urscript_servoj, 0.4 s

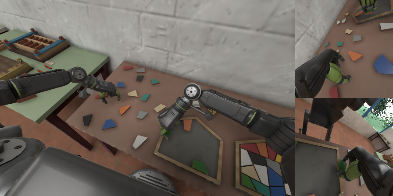R joints 66 21 -86 89 110 -77 -84, 338 9 61, -7 6 -100, -81 57 9, 21, tips 15 21 124, 15 70 125, 7 45 63, -10 42 56, -22 41 51. L joints 54 77 -75 99 110 -44 -48, 422 339 60, -4 -3 -100, -58 81 -1, 36, tips 15 -11 125, 15 -82 126, 6 -43 74, -10 -40 66, -21 -39 60. Torso joints 463. Base. Camera 95 25 605, 59 19 -79, 31 -95 0
servoj([1.1582, 0.3701, -1.5054, 1.5591, 1.9177, -1.3366, -1.4614]) # right
rq_move(200) # right
set_thumb([0.015, 0.021, 0.124]) # right
set_index([0.015, 0.070, 0.125]) # right
set_middle([0.007, 0.045, 0.063]) # right
set_ring([-0.010, 0.042, 0.056]) # right
set_little([-0.022, 0.041, 0.051]) # right
servoj([0.9365, 1.3463, -1.3021, 1.7237, 1.9135, -0.7653, -0.8460]) # left
rq_move(159) # left
set_thumb([0.015, -0.011, 0.125]) # left
set_index([0.015, -0.082, 0.126]) # left
set_middle([0.006, -0.043, 0.074]) # left
set_ring([-0.010, -0.040, 0.066]) # left
set_little([-0.021, -0.039, 0.060]) # left
set_torso([0.463])
set_base([0.000, 0.000, 0.0000])

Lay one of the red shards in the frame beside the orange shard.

servoj([1.1583, 0.2887, -1.5748, 1.6202, 1.9218, -1.4933, -1.6436]) # right
rq_move(240) # right
set_thumb([0.016, 0.037, 0.121]) # right
set_index([0.017, 0.056, 0.122]) # right
set_ring([-0.011, 0.042, 0.056]) # right
set_little([-0.021, 0.041, 0.051]) # right
servoj([0.9006, 1.3206, -1.2311, 1.4001, 2.0707, -0.8492, -1.1019]) # left
rq_move(158) # left
set_middle([0.006, -0.043, 0.075]) # left
set_ring([-0.010, -0.040, 0.065]) # left
set_base([0.000, 0.000, -0.0002])
